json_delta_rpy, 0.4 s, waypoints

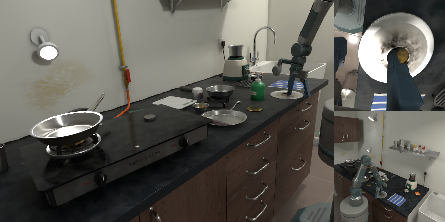R 373 -103 12, 15 0 -99, 99 0 15, 82. Base. Camera -150 1324 435, 70 -63 -32, -69 -72 -9

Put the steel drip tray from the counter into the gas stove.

{"arm": {"position": {"x": -7.8, "y": 0.3, "z": -1.9}, "rotation": {"roll": -0.1, "pitch": -1.1, "yaw": -0.3}, "grip": 0.61}, "base": {"forward": -0.1, "left": -0.2, "turn_left": 0.0}}
